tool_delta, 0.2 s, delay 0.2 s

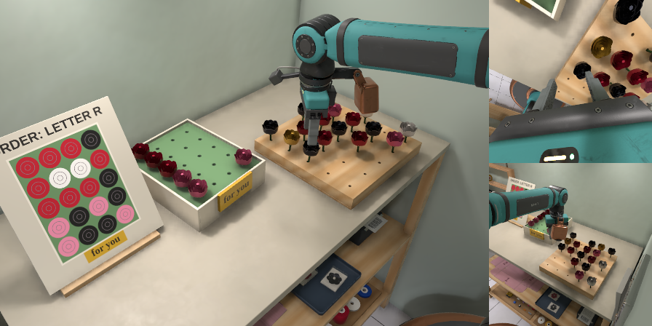R 158 569 824, 3 100 -1, -1 1 100, 56. Camera 1515, 0 63 78, 100 -1 0

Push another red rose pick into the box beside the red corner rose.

R394553507500497503500
